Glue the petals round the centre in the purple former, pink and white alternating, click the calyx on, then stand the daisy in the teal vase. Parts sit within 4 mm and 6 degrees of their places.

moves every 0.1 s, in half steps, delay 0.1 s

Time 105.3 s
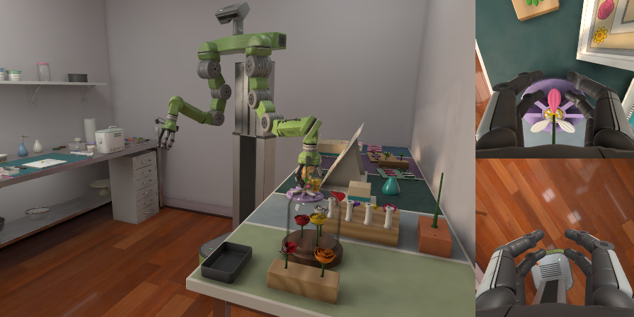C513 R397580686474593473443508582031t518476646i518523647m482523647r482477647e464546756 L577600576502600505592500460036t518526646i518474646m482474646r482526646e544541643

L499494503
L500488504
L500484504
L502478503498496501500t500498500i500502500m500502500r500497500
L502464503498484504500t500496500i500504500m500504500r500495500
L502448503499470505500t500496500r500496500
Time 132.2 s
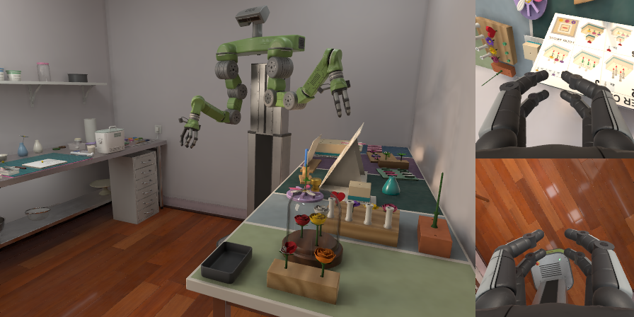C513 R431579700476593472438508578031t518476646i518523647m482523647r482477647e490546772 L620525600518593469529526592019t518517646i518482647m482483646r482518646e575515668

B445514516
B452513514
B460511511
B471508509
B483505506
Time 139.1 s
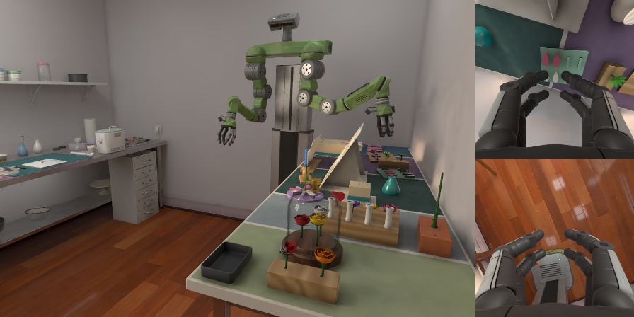C513 R482580722479593469430508571031t518476646i518523647m482523647r482477647e536546802 L689558647511598484519513597019t518517646i518482647m482483646r482518646e636526710

L528612511514502508500
L528610511514502508500
L522594510511502507500
L517574509508502505500
L511548507505502501500
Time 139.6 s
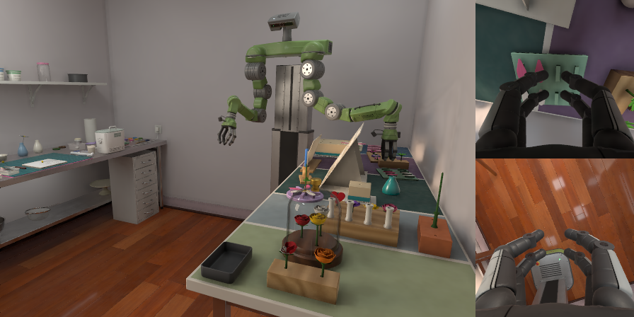C513 R482580722479593469430508571031t518476646i518523647m482523647r482477647e536546802 L697588650501600497520503598019t518517646i518482647m482483646r482518646e642532707

L508528505503500501500
L502514503
L499510503
L499514503
L498518501
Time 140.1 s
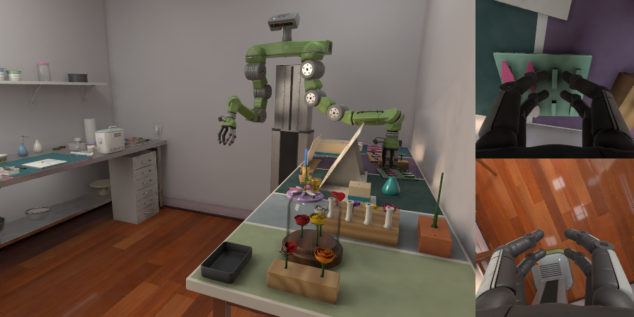C513 R482580722479593469430508571031t518476646i518523647m482523647r482477647e536546802 L698597651500600500521500598019t518517646i518482647m482483646r482518646e644533705

L500518500
L499516503
L499510503
L499504503
hold
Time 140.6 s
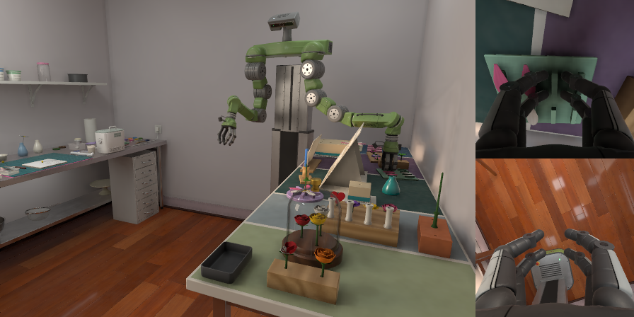C513 R482580722479593469430508571031t518476646i518523647m482523647r482477647e536546802 L699602651500600500521500598019t518517646i518482647m482483646r482518646e644534705

L498498501t500499500i500503500m500502500r500498500
Lt500496500i500505500m500504500r500496500
Li500505500r500496500
Lt500496500i500505500m500504500r500496500
Lt500496500i500505500m500504500r500496500
Li500505500m500504500r500496500
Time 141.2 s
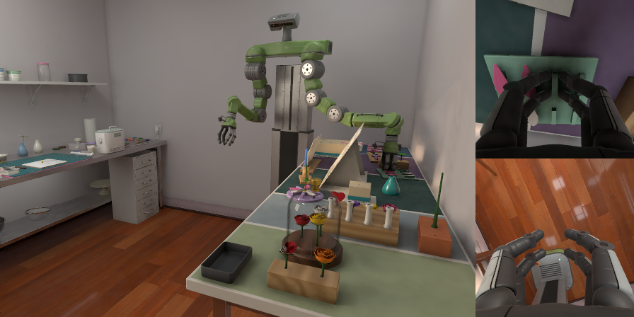C513 R482580722479593469430508571031t518476646i518523647m482523647r482477647e536546802 L698602650500600500521500598010t518513646i518487647m482487646r482514646e644534705

Lt500501500i500501499m500504500r500495500
Lt500498499i500505498m500503499r500496499
Lt500493497i500511495m500509496r500490496
Lt500489495i500517492m500515492r500484492
Li500517492m500516493r500484492
Lt500490496m500515493
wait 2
L500498504t500480490i500530482m500528484r500471483
L501498509t500468479i500545464m500544466r500456465
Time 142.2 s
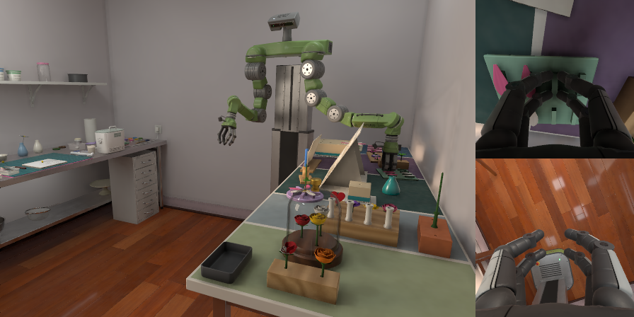C513 R482580722479593469430508571031t518476646i518523647m482523647r482477647e536546802 L698602650500600500521500598005t518511646i518490646m482490646r482511646e644534705

L501498513t500463471i500551452m500550454r500450454
L501496518t500463471
L501496521
L500496523t500464472r500452455
L502496522t500464473
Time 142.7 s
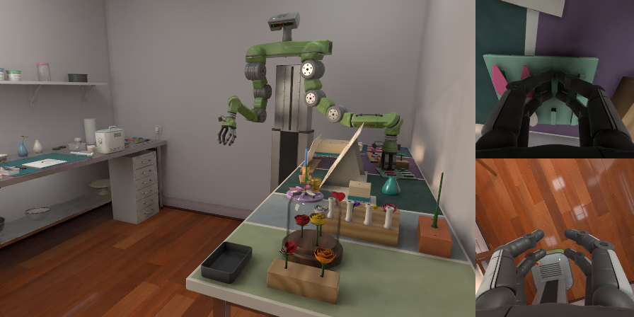C513 R482580722479593469430508571031t518476646i518523647m482523647r482477647e536546802 L699602654500600500521500598002t518509645i518490646m482490645r482509645e643535707

L502498522
L501498521
L501498521
L502496520
L501496521
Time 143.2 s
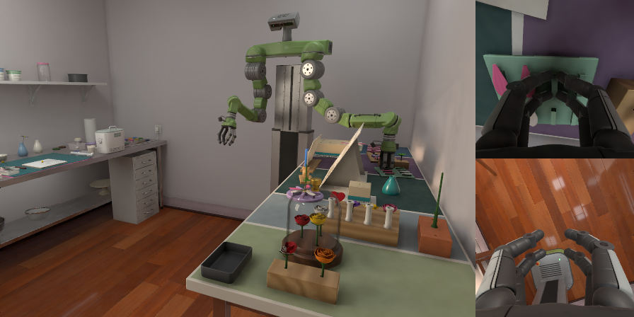C513 R482580722479593469430508571031t518476646i518523647m482523647r482477647e536546802 L699602659500600499521501598002t518509645i518490646m482490645r482509645e642536711

L500496516
L499496510
L499498505
L499498503t500471481i500543467m500542469r500460470
Lt500489495i500518492m500517492r500484492
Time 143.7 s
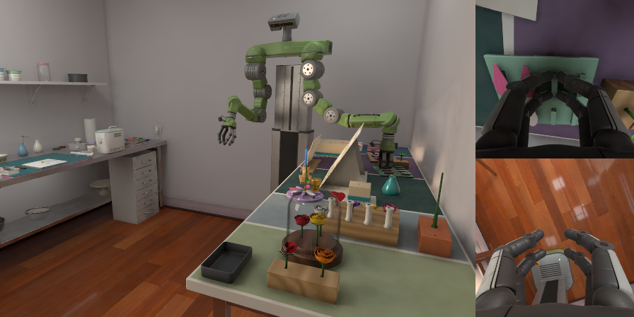C513 R482580722479593469430508571031t518476646i518523647m482523647r482477647e536546802 L700602662500600500521500598002t518509645i518490646m482490645r482509645e641537712

Lt500501500i500500501m500500501r500500501
Lt500501500i500499500m500499500r500501500
Lt500501499i500499499m500499499r500500499
Lt500501499i500499499m500499499r500501499
Lt500502499i500498499m500498499r500501499
hold
